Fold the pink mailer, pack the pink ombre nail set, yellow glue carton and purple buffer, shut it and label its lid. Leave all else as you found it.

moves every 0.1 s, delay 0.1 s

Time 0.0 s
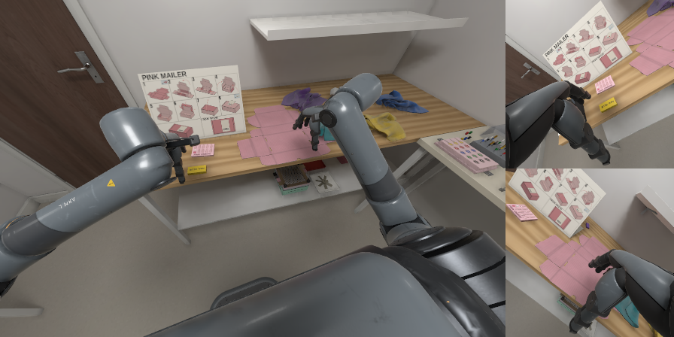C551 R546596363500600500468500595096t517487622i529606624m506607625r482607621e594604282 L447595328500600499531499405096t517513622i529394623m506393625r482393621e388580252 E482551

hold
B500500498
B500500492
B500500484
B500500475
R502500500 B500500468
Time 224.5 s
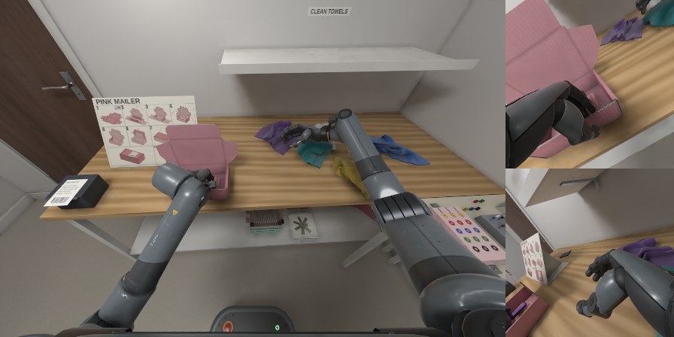C546 R537610394416546472470503595050t517513623i527580625m506580625r484581621e583587295 L461627341514599501506500400026t517474623i525432625m506432624r485431621e424623244 E500546

hold
Lt500495500i499506500m500504500r500506500
hold
Lt500495500i499506500m500505500r501506500
Lt500496500i499506499m500505500r501506500
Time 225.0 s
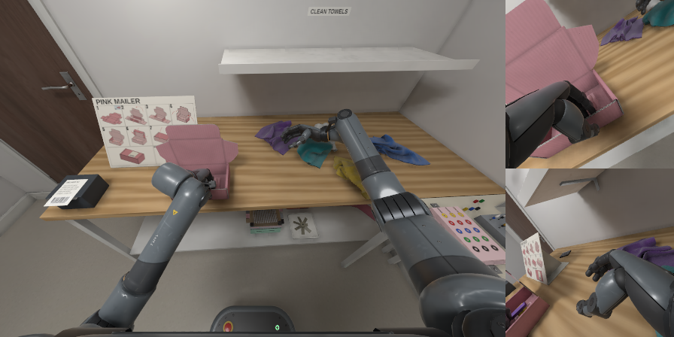C546 R537610394416546472470503595050t517513623i527580625m506580625r484581621e583587295 L461627341514599501506500400018t517470623i525437625m506435624r486437621e424623244 E500546

Lt500496500i499506500m500505500r501506500
Lt500496500i499506500m500505500r501506500
Lt500496500i500505500m500505500r501506500
Lt500496500i499506500m500505500r501506500
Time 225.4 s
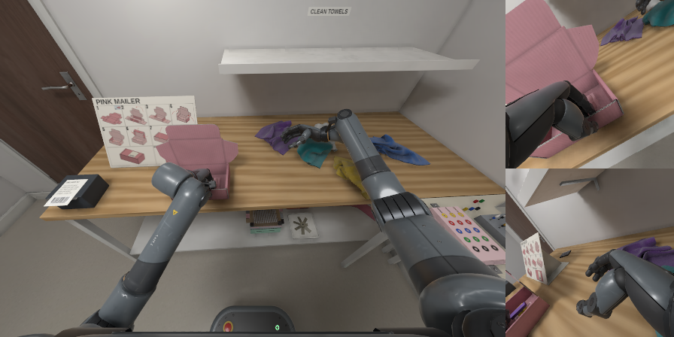C546 R537610394416546472470503595050t517513623i527580625m506580625r484581621e583587295 L461627341514599501506500400007t517466623i524444625m506441624r487444621e424623244 E500546

Lt500496500i500503500m500505500
Lt500495500i500500499m500505500r500502499
R500500500 Lt501494498i500506497m500501499r500503499
Lt502484494i499511495m500502498r500504498
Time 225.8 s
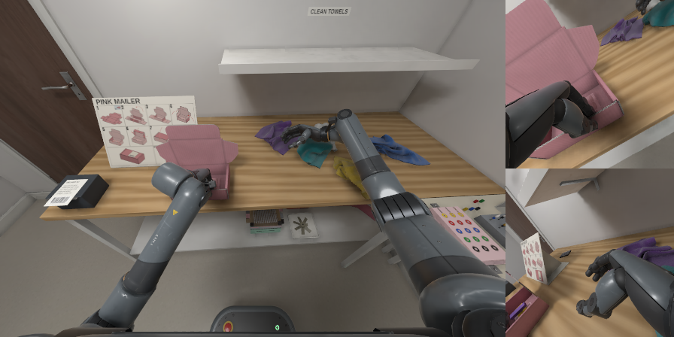C546 R537610394416546472470503595050t517513623i527580625m506580625r484581621e583587295 L461627341514599501506500400000t517463624i524447625m506447625r487447622e424623244 E500546

L500500500t503475488i499517493m500505496r500505498
Lt504473488i499517493m500506497r500505498
L500499500500499500500t504473488i499518493m500506497
hold
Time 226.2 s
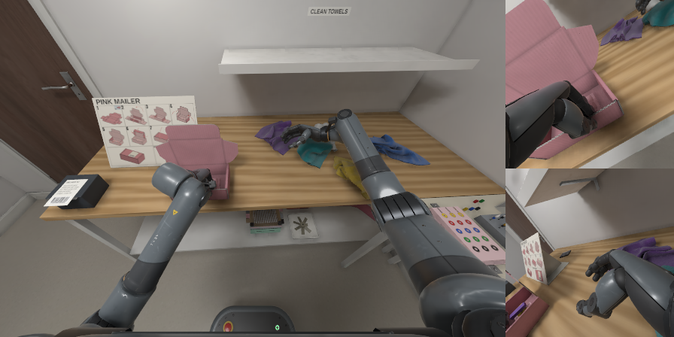C546 R537610394416546472470503595050t517513623i527580625m506580625r484581621e583587295 L461627341514599501506500400000t517462623i524448625m506447623r487448621e424623244 E500546

L500500500r500505498
hold
hold
L504500500
L508500500
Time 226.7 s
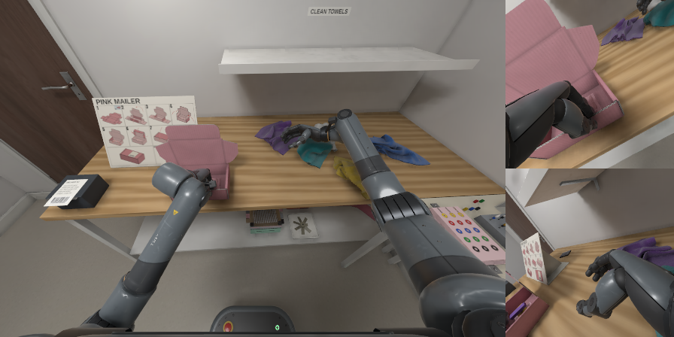C546 R537610394416546472470503595050t517513623i527580625m506580625r484581621e583587295 L461627341514599501507500400000t516462623i524449625m506448623r487448621e424623244 E500546

L514500500
R500500500 L520500500
L527500500m500504498
L532500500500499500500
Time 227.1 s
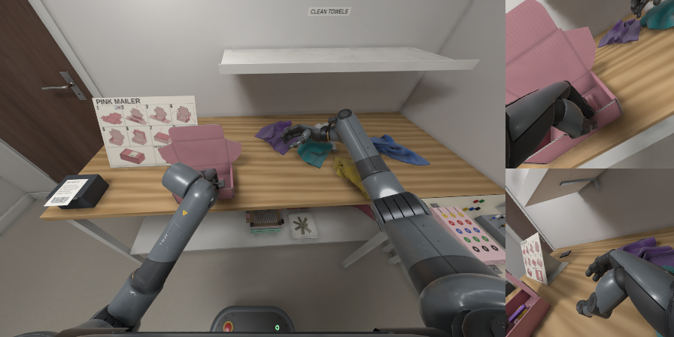C546 R537610394416546472470503595050t517513623i527580625m506580625r484581621e583587295 L468627341514599501507500400000t517462623i524449625m506448623r487449621e427623245 E500546

L535500500
L537500500
L539499500e508497519
L540499500500499500500e505495522
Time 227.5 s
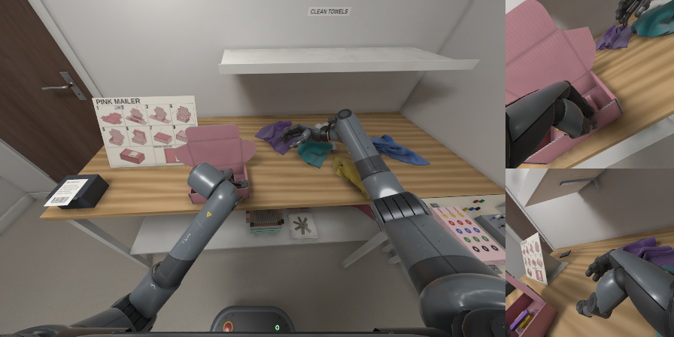C546 R536610394416546472470503595050t517513623i527580625m506580625r484581621e583587295 L483627341514599501508500400000t517462623i524449625m506448623r487449621e434624250 E500546

L538500500e509495521
L538499499e507493524
L536499499500500500500e501489528
L532500500e504489525
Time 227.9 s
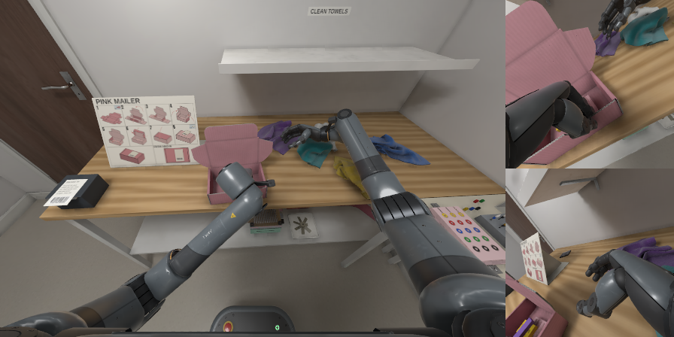C546 R536610394416546472470503595050t517513623i527580625m506580625r484581621e583587295 L500627341514599502509500400000t517462623i524449625m506448623r487450621e436621260 E500546

L528500500e506490520
L524499500500500500500t504472487i499518492m500503499e505491518
L516499500e504494513
L510500500
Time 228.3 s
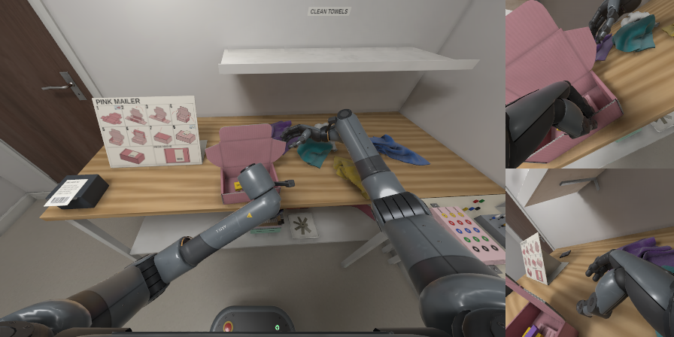C546 R536610394416546472470503595050t517513623i527580625m506580625r484581621e583587295 L511627341513599502510500401000t517462623i524449625m506448624r487449621e438617269 E500546

L505502500
L501504500
hold
hold
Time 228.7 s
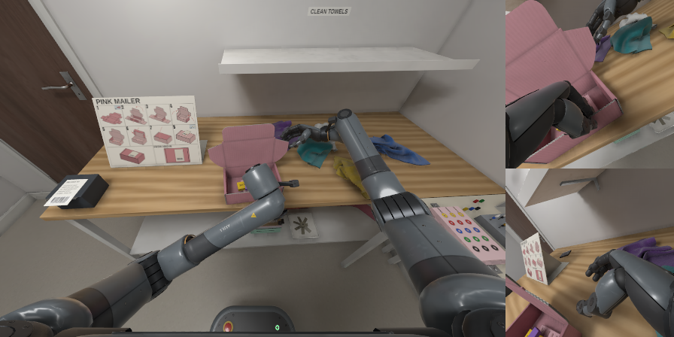C546 R537610394416546472470503595050t517513623i527580625m506580625r484581621e583587295 L513627341514599502510501401000t517462623i524449625m506448624r487449621e439616271 E500546

hold
R488503500499498500500
R478505497499496500500
R480504492504497500500
R489500486510498501500
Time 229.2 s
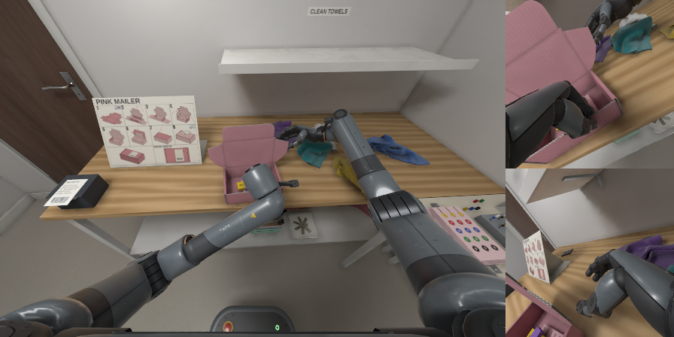C546 R532611393417546469467503594050t517513623i527580625m506580625r484581621e581587296 L513627341514599502510501401000t517462623i524449625m506448624r487449621e439616271 E500546

R499497480514499502500
R505495476517499503500
R505498474517500503500e517524467
R503501473515500502500
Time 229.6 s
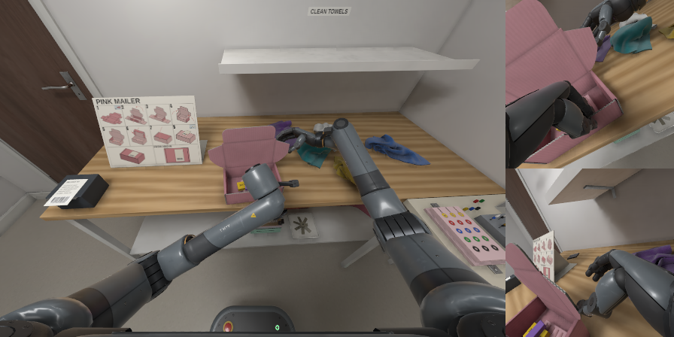C546 R530610386416550477465484592049t517514623i527580625m506580625r484581621e586598286 L513627341514599502510501401000t517462623i524449625m506448624r487449621e439616271 E500546

R498503472509500501500
R493504475t499496501
R486503485493499500500t499494501
R480500494485499499500t500493501
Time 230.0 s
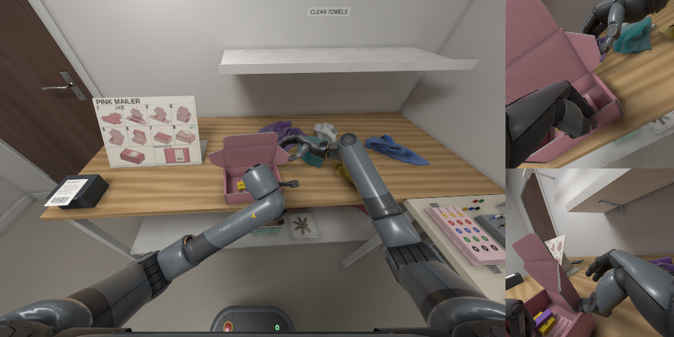C546 R530611375415551485466470589046t517517623i527580625m506580625r484581621e591606274 L513628341514599502510501400000t517462623i524449625m506448624r487449621e439616271 E500546

R475496501483500498500
R472494505484500498500
R473494509488500498500t502498500
R476495511491500499500t502500500
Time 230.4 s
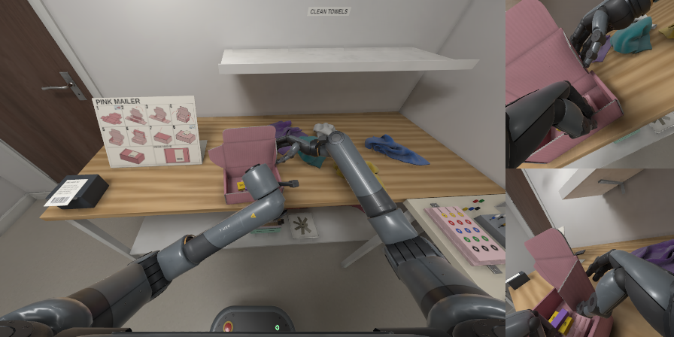C546 R520609373417548473465492593053t515510624i527580625m506580625r484581621e590603278 L513628341514599502510501401000t517462623i524449625m506448624r487449621e439616271 E500546

R485497507t503502500
R494499503t503503500
Rt503504500
Rt502504500
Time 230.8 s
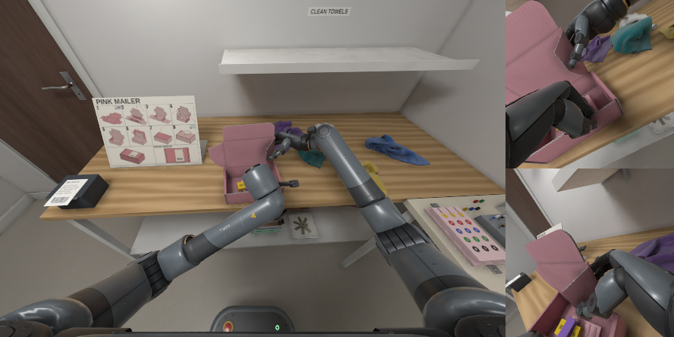C546 R513608376417547469464500593054t516510624i527580625m506580625r484581621e587600283 L513628341514599502510501401000t517462623i524449625m506448624r487449621e439616271 E500546

Rt501501500i500497500m500497500r500497500
R500499500t500499500i500495500m500495500r500495500
R501498500t500499500m500495500r500495500
R501498500i500495500m500495500r500495500 Lt505472487m500502499
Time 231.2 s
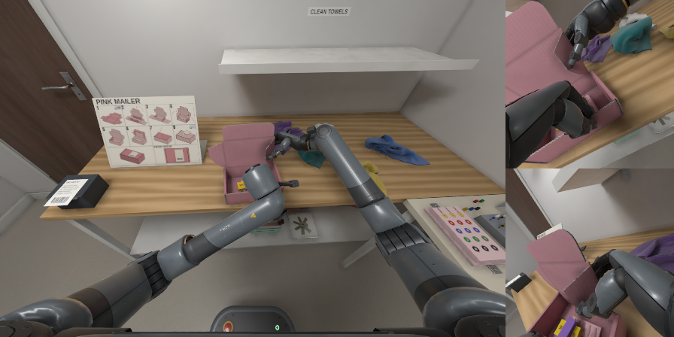C546 R513608376417547469465499594051t517510624i526577625m506578625r485578621e587600283 L513628341514599502510501401000t517462623i524449625m506448624r487449621e439616271 E500546

R500498500i500495500m500495500r500495500
R500498500i500495500m500495500r501494500
R501497500i500495500m500495500r501494500
R501497500i500495500m500495500r501494500
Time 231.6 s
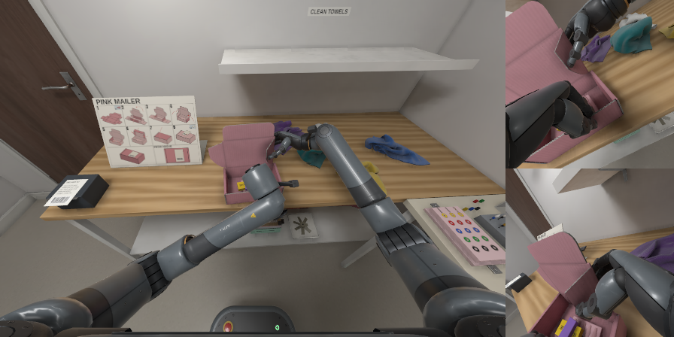C546 R513607376417547469465499594047t516508624i526571625m506572625r485572621e587600283 L513628341514599502510501401000t517462623i524449625m506448624r487449621e439616271 E500546

R500498500i500495500m500495500r501494500
R500498500i500495500m500495500r501494500
R500498500i500495500m500495500r501494500
R500498500i499495500m500495500r501494500
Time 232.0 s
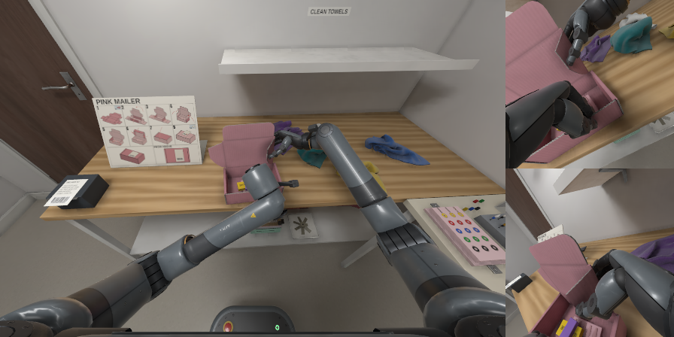C546 R514606376417547469465499594041t516508624i525565625m506565625r486564621e587600283 L513628341514599502510501401000t517462623i524449625m506448624r487449621e439616271 E500546

R500498500i499495500m500495500r501494500
R500498500i499494500m500495500r501494499
R500498500i500500499m500495500r501494499
Ri500501499m500495500r500495500
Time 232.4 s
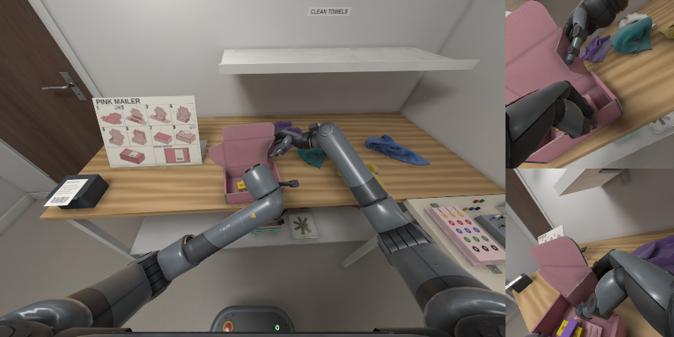C546 R514605376417547469465499594036t516508624i525561625m506559625r487557621e588600283 L513628341514599502510501401000t517462623i524449625m506448624r487449621e439616271 E500546

R500499501499500500500m500495500
Rt501513499i500494499m500498499r500499500
R500500500t502527497i499487497m500496497r500497499
Rt503537492i498482493m500493495r500496498
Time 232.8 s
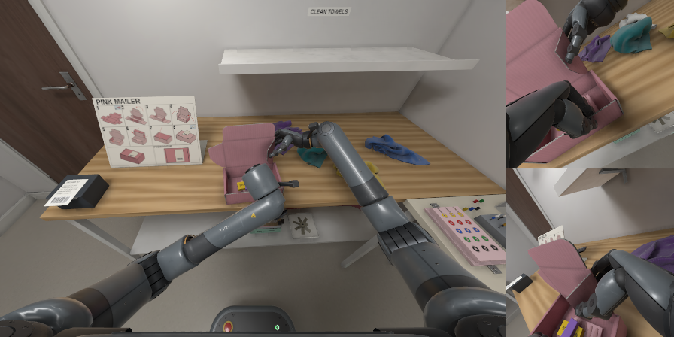C546 R514605376417547469465500594033t516509624i525560624m506556625r487553621e588600283 L513628341514599502510501401000t517462623i524449625m506448624r487449621e439616271 E500546

Rt503531492i499483493m500491495r500494497
Rt502524493i498480492m500489497r500496498
Rt501514496i499483494r500499500
R501501500500501500500t501512497i499485495m500493499 L499503500499499500500
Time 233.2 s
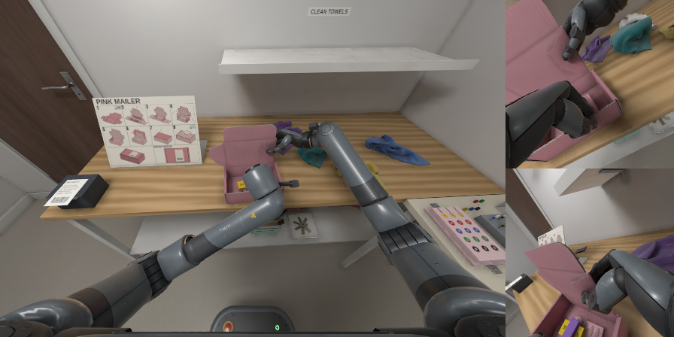C546 R514605376417547469465500594003t517531621i524550622m506550622r487548619e588600283 L513628341514599502510501400000t517462623i524449625m506448624r487449621e439616271 E500546

R500501499500504500500t501514496i499487495m500495498
R499501499500506499500i499488495
R498500498500508499500
R497500498500510500500t502520494i499486493m500493497
